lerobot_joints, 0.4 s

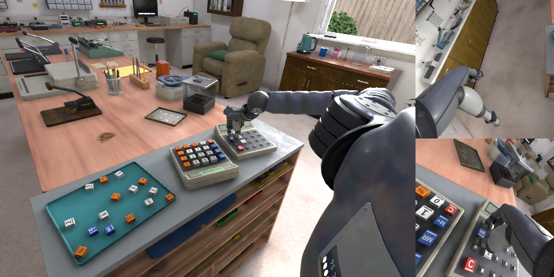R joints 103 125 -116 113 45 -57 59, 273 -650 51, 0 0 -100, 57 -82 0, 13, tips 15 27 124, 15 66 126, 7 45 62, -10 43 56, -22 42 51. L joints 88 51 -61 120 68 -99 61, 503 197 294, 0 0 -100, -100 0 0, 96, tips 15 12 123, 21 -106 124, 4 -106 125, -13 -107 122, -28 -104 102. Torso joints 616. Base. Camera 255 123 534, 13 -83 -55, -98 -19 6
{"right_j1.pos": 103.5, "right_j2.pos": 124.7, "right_j3.pos": -116.1, "right_j4.pos": 113.1, "right_j5.pos": 45.0, "right_j6.pos": -56.6, "right_j7.pos": 59.2, "right_grip.pos": 14, "right_thumb_x.pos": 14.9, "right_thumb_y.pos": 27.1, "right_thumb_z.pos": 124.4, "right_index_x.pos": 14.8, "right_index_y.pos": 66.1, "right_index_z.pos": 126.0, "right_middle_x.pos": 6.8, "right_middle_y.pos": 45.0, "right_middle_z.pos": 62.5, "right_ring_x.pos": -10.1, "right_ring_y.pos": 43.3, "right_ring_z.pos": 55.6, "right_little_x.pos": -22.2, "right_little_y.pos": 42.2, "right_little_z.pos": 50.6, "left_j1.pos": 87.9, "left_j2.pos": 51.4, "left_j3.pos": -61.1, "left_j4.pos": 120.1, "left_j5.pos": 68.2, "left_j6.pos": -98.5, "left_j7.pos": 60.9, "left_grip.pos": 100, "left_thumb_x.pos": 15.1, "left_thumb_y.pos": 12.0, "left_thumb_z.pos": 123.1, "left_index_x.pos": 21.1, "left_index_y.pos": -105.7, "left_index_z.pos": 124.2, "left_middle_x.pos": 4.0, "left_middle_y.pos": -106.2, "left_middle_z.pos": 125.3, "left_ring_x.pos": -12.5, "left_ring_y.pos": -106.9, "left_ring_z.pos": 121.5, "left_little_x.pos": -28.1, "left_little_y.pos": -104.4, "left_little_z.pos": 102.2, "t1.pos": 616.2, "forward.pos": 0.0, "left.pos": 0.0, "turn_left.pos": 0.0}

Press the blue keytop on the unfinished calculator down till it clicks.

{"right_j1.pos": 104.3, "right_j2.pos": 125.0, "right_j3.pos": -115.4, "right_j4.pos": 112.5, "right_j5.pos": 40.6, "right_j6.pos": -54.5, "right_j7.pos": 60.5, "right_grip.pos": 29, "right_thumb_x.pos": 14.9, "right_thumb_y.pos": 15.7, "right_thumb_z.pos": 124.4, "right_index_x.pos": 14.7, "right_index_y.pos": 77.8, "right_index_z.pos": 125.4, "right_middle_x.pos": 6.3, "right_middle_y.pos": 43.8, "right_middle_z.pos": 71.1, "right_ring_x.pos": -10.0, "right_ring_y.pos": 41.2, "right_ring_z.pos": 62.9, "right_little_x.pos": -21.1, "right_little_y.pos": 39.5, "right_little_z.pos": 56.4, "left_j1.pos": 87.9, "left_j2.pos": 51.4, "left_j3.pos": -61.1, "left_j4.pos": 120.0, "left_j5.pos": 68.1, "left_j6.pos": -98.5, "left_j7.pos": 60.9, "left_grip.pos": 100, "left_thumb_x.pos": 15.1, "left_thumb_y.pos": 12.0, "left_thumb_z.pos": 123.1, "left_index_x.pos": 21.1, "left_index_y.pos": -105.7, "left_index_z.pos": 124.2, "left_middle_x.pos": 4.0, "left_middle_y.pos": -106.2, "left_middle_z.pos": 125.3, "left_ring_x.pos": -12.5, "left_ring_y.pos": -106.9, "left_ring_z.pos": 121.5, "left_little_x.pos": -28.1, "left_little_y.pos": -104.4, "left_little_z.pos": 102.2, "t1.pos": 616.2, "forward.pos": 0.1, "left.pos": 0.0, "turn_left.pos": 0.0}
